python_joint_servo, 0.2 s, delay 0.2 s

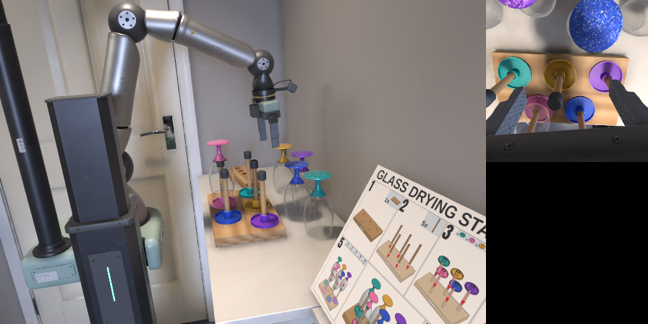R joints 67 11 -21 106 5 60 -6, 78 -455 249, 1 -6 -100, -99 -11 0, 92. Torso joints 481. Base. Camera -923 -211 489, 95 -15 -28, -18 -98 -8
arm.servo_j([1.171, 0.188, -0.361, 1.856, 0.085, 1.050, -0.102])
arm.gripper.move(0.092)
torso.move(0.481)
base.move(0.000, 0.000, 0.000)

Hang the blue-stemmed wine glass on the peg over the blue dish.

arm.servo_j([1.280, 0.417, -0.374, 1.648, 0.172, 1.103, -0.240])
